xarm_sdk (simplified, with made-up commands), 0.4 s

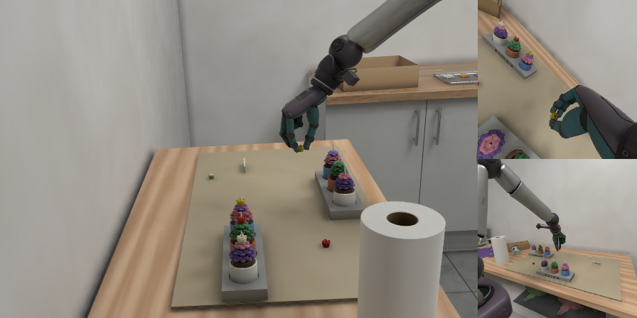R 572 -19 157, 0 0 -100, 97 26 0, 9, tips 15 35 124, 24 58 126, 6 58 125, -10 42 57, -22 41 53. Base. Camera 623 1150 575, 8 -93 -36, -100 -6 -5
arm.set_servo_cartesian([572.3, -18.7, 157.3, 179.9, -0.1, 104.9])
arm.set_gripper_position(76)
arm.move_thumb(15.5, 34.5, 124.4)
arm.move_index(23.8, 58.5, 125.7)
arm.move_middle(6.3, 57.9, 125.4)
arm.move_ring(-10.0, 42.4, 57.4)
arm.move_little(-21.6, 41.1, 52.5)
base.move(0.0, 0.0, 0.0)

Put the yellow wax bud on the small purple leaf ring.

arm.set_servo_cartesian([496.0, -105.5, 154.5, 179.9, -0.1, 109.0])
arm.set_gripper_position(0)
arm.move_thumb(16.1, 42.3, 122.1)
arm.move_index(22.9, 54.1, 124.4)
arm.move_middle(6.2, 55.8, 124.5)
arm.move_ring(-10.1, 42.6, 57.2)
arm.move_little(-21.2, 41.1, 52.5)
base.move(-0.2, 0.0, 0.0)
